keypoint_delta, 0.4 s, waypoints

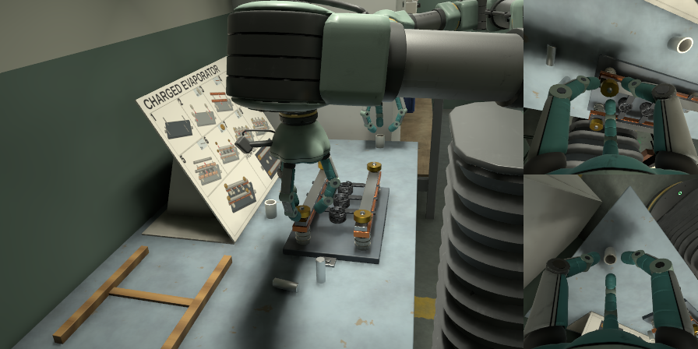R 283 379 1157, 0 100 0, -8 0 -100, 36, tips 0 -26 147, 23 13 146, -22 13 147. L 42 358 695, 0 100 0, -49 0 87, 37, tips 0 26 146, 23 -13 147, -23 -14 147. Base. Camera 1289, -3 39 92, 100 8 0

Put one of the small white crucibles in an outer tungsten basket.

R497523499499500496500501505t500500500i499500500m500500500 L500500500502500496498500504t500500501i500500500m500500500 B500500500
